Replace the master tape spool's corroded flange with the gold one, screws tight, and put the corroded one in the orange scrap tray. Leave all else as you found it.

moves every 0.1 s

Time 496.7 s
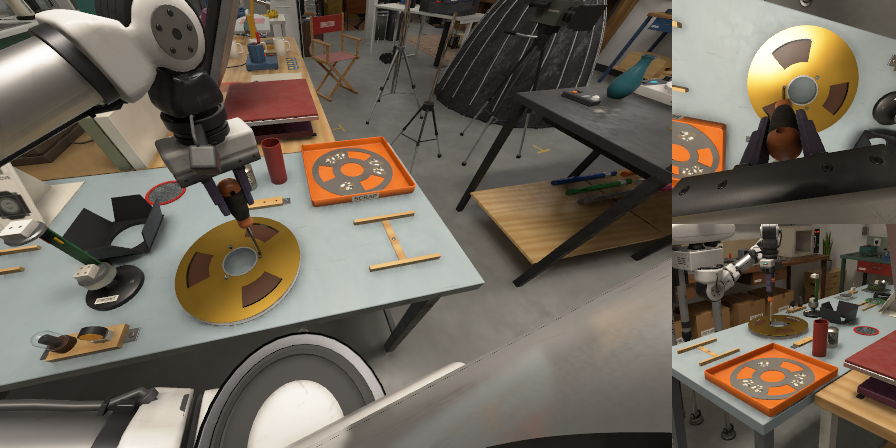C549 R458570319499600500428499431031e414535245

R499500500500442499500e499502500
R500500500500442499500e498503501
R501500499500442500500e500499499
R500500499500442500500e500500499
R500500499500442500500e501499499
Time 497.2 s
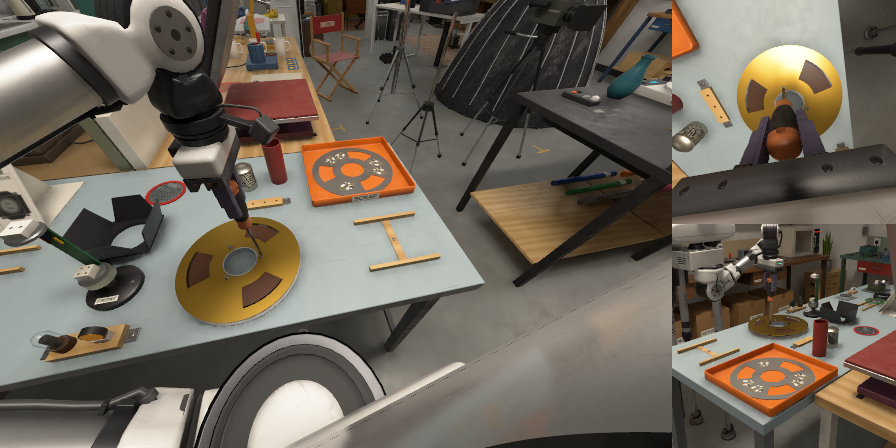C549 R458570319500600500511499401031e414535244

R500500500501442500500e499502500
R500500500501442500500e499502501
R501500500500442500500e499501500
R501499500500442499500e499501501
R501499500500442499500e501498499
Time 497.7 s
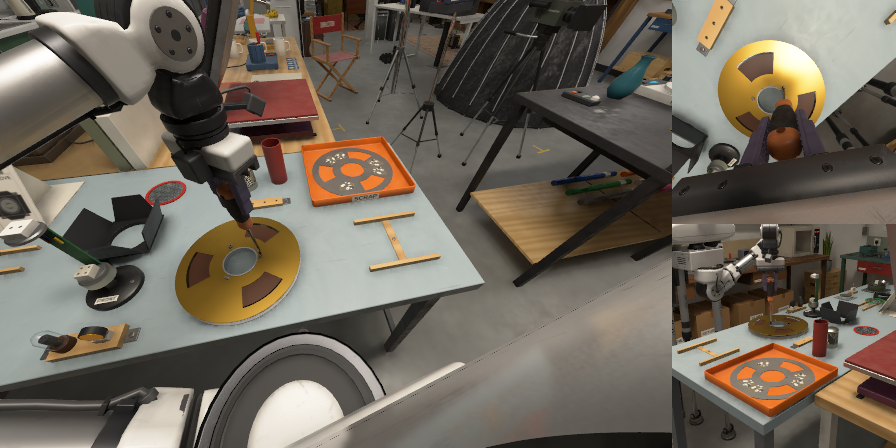C549 R458570319500600500595500468031e413536245

R500500500500442500500e500500500
R500500500500442500500e501499500
R500500500500442500500e500500500
R500500500500441500500e499502501
R500501500500441500500e499501501
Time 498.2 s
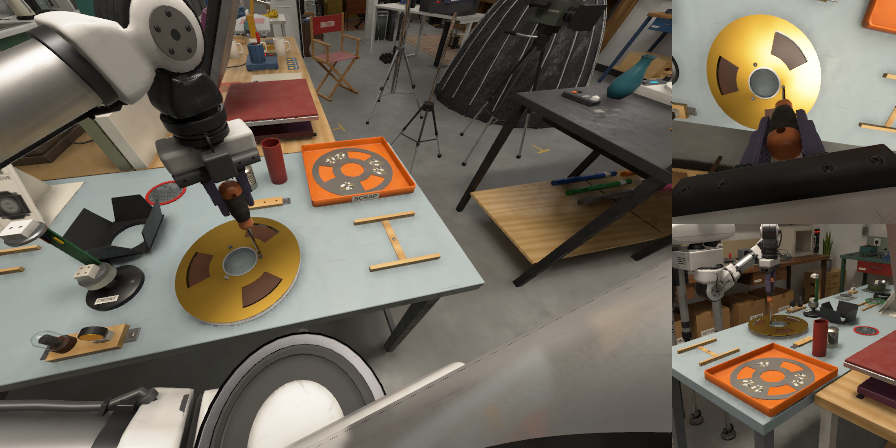C549 R458570319500600500576500565031e414536245

R501500501500442500500e501497498
R501500501500442500500e501497499
R500500500500442500500e501499499
R499501500500447500500e498503501
R500505500500471500500e494510504
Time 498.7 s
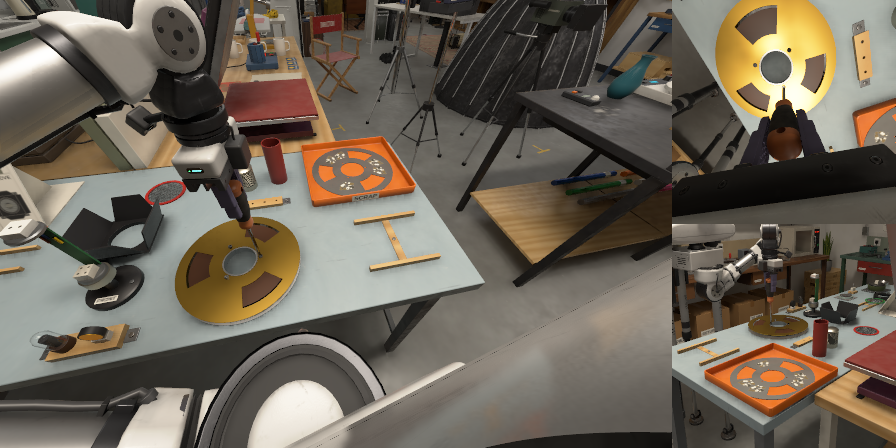C549 R458570319500600500486500599031e414535245

R501509500500501500500e493513505
R500507500500530500500e492516507
R499505500500548500500e491520510
R499505500500557500500e492518509
R500504500500559500500e496510504
